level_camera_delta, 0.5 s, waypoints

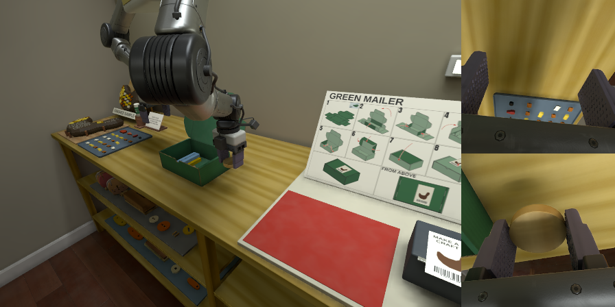R -26 364 668, 0 100 0, 72 0 -69, 52. L -336 296 972, 0 100 0, -66 0 -75, 94. Base. Camera 478, -3 45 89, 100 7 0

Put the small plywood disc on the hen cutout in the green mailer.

R385514606500495501499 L500500500500500500501 B500500500
